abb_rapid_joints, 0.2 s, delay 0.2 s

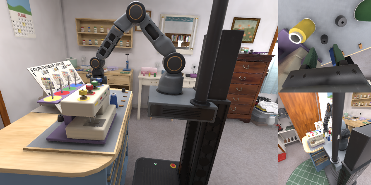R joints 0 36 109 -2 35 20, 492 -26 112, -1 0 -100, -33 -94 0, 48. Torso joints 579. Base. Camera 179 744 406, 8 -94 -33, -99 -10 5
MoveAbsJ [0.3,36.0,109.4,-1.9,35.1,20.4], vmax, fine, tool0;
g_MoveTo 47.9;
Set_torso [578.5];
Set_base [0.0,0.0,0.0];

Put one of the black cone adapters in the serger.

MoveAbsJ [0.5,42.6,108.4,-2.3,29.4,20.8], vmax, fine, tool0;
